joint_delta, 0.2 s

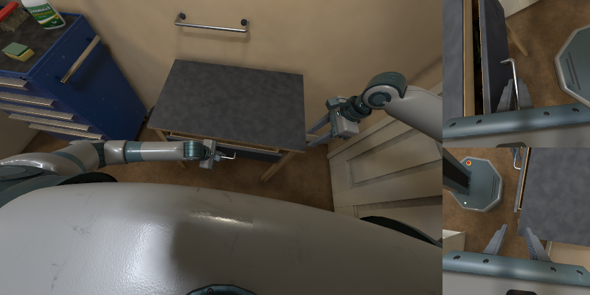R joints 54 63 -66 125 78 -83 -31, 460 -293 911, 0 18 -98, 100 0 -1, 49. L joints 28 37 -82 112 20 -51 -14, 421 48 667, 30 -43 -85, -94 1 -33, 12. Torso joints 770. Base. Camera 113 7 1472, 41 6 -91, 15 -99 0

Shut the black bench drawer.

L506500501494504502496488 B500500500
